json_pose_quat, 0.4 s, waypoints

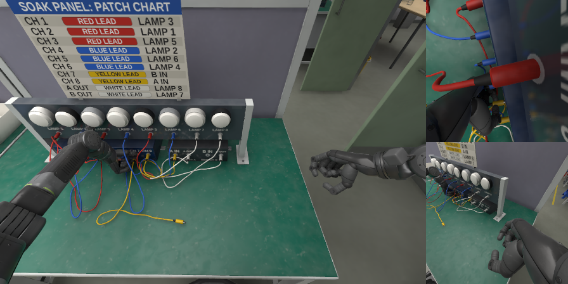R 346 -280 1029, -20 46 -86, 95 31 -6, 13, tips 17 27 106, 17 67 108, 6 44 74, -10 40 66, -21 39 59. L 576 316 838, 42 -77 -48, 15 -46 87, 0, tips 13 -36 106, 19 -56 108, 6 -45 63, -10 -44 56, -22 -42 51. Base. Head 0 47. Camera 67 0 1485, 68 0 -73, 0 -100 0
{"right": {"position": [0.346, -0.280, 1.029], "rotation": [0.226, -0.574, -0.776, -0.131], "gripper": 0.013, "thumb": [0.017, 0.027, 0.106], "index": [0.017, 0.067, 0.108], "middle": [0.006, 0.044, 0.074], "ring": [-0.010, 0.040, 0.066], "little": [-0.021, 0.039, 0.059]}, "left": {"position": [0.576, 0.316, 0.838], "rotation": [0.488, 0.843, 0.174, 0.147], "gripper": 0.000, "thumb": [0.013, -0.036, 0.106], "index": [0.019, -0.056, 0.108], "middle": [0.006, -0.045, 0.063], "ring": [-0.010, -0.044, 0.056], "little": [-0.022, -0.042, 0.051]}, "base": [0.000, 0.000, 0.000], "head": [0.001, 0.821]}

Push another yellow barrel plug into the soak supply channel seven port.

{"right": {"position": [0.348, -0.280, 1.028], "middle": [0.006, 0.044, 0.073], "ring": [-0.010, 0.040, 0.065]}, "left": {"position": [0.586, 0.314, 0.844], "rotation": [0.488, 0.843, 0.168, 0.152], "thumb": [0.020, -0.056, 0.093], "index": [0.023, -0.037, 0.094], "ring": [-0.010, -0.043, 0.055], "little": [-0.022, -0.041, 0.051]}, "base": [0.000, 0.000, -0.001]}
